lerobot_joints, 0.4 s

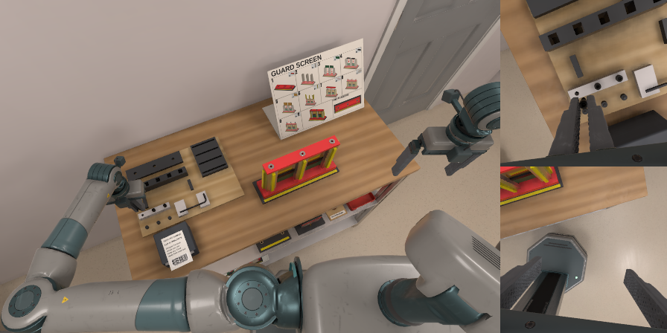R joints 108 47 -74 136 -60 100 -87, 379 -202 379, 0 0 -100, 0 -100 0, 128. L joints 104 98 -116 106 -96 77 20, 378 651 103, 1 0 -100, 19 -98 0, 12. Torso joints 791. Base. Camera 24 229 1084, 46 3 -89, 1 -100 -3
{"right_j1.pos": 107.9, "right_j2.pos": 47.4, "right_j3.pos": -74.3, "right_j4.pos": 135.8, "right_j5.pos": -60.2, "right_j6.pos": 100.4, "right_j7.pos": -86.9, "right_grip.pos": 100, "left_j1.pos": 103.5, "left_j2.pos": 98.1, "left_j3.pos": -116.2, "left_j4.pos": 106.0, "left_j5.pos": -95.7, "left_j6.pos": 77.5, "left_j7.pos": 20.2, "left_grip.pos": 9, "t1.pos": 790.9, "forward.pos": 0.0, "left.pos": 0.0, "turn_left.pos": 0.0}

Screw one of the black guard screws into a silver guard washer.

{"right_j1.pos": 107.8, "right_j2.pos": 47.4, "right_j3.pos": -74.3, "right_j4.pos": 135.9, "right_j5.pos": -60.4, "right_j6.pos": 100.3, "right_j7.pos": -86.9, "right_grip.pos": 100, "left_j1.pos": 106.3, "left_j2.pos": 93.3, "left_j3.pos": -113.6, "left_j4.pos": 117.9, "left_j5.pos": -94.3, "left_j6.pos": 83.5, "left_j7.pos": 49.4, "left_grip.pos": 0, "t1.pos": 791.8, "forward.pos": -0.1, "left.pos": 0.0, "turn_left.pos": 0.0}
